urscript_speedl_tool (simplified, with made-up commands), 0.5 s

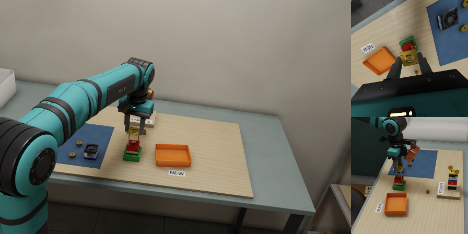R -54 697 990, 0 100 1, -97 0 23, 41. Camera 1652, 7 53 84, 99 -13 0

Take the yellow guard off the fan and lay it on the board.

speedl(in_tool([0.000, 0.000, 0.007, 0.00, 0.00, 0.00]), a=5)
rq_move(191)
